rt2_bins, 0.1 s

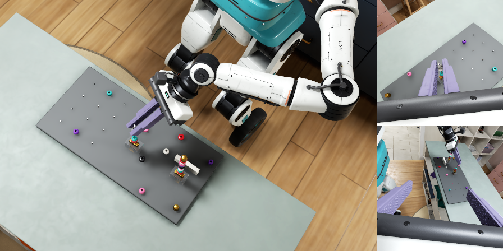R 365 -299 387, 21 80 -57, 98 -18 10, 128. L 605 105 152, 61 -24 -75, -37 -93 0, 12. Camera 961 460 1344, -35 -20 -91, -69 72 11

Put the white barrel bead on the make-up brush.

0 128 128 128 128 128 128 0 128 128 120 128 128 128 255
